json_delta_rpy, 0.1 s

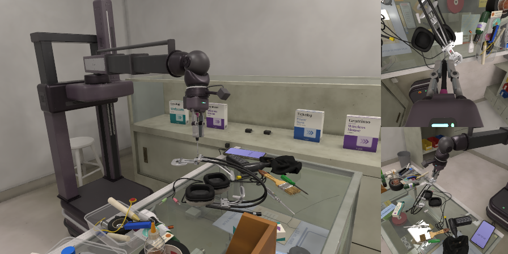R 1021 -301 193, 17 -23 -96, -5 -97 22, 10. Camera 1438 -846 396, -61 75 -26, 78 63 -3

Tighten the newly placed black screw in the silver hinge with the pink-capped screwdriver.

{"arm": {"position": {"x": -0.8, "y": 0.5, "z": -0.6}, "rotation": {"roll": -1.5, "pitch": 2.3, "yaw": 9.0}, "grip": 0.00}}
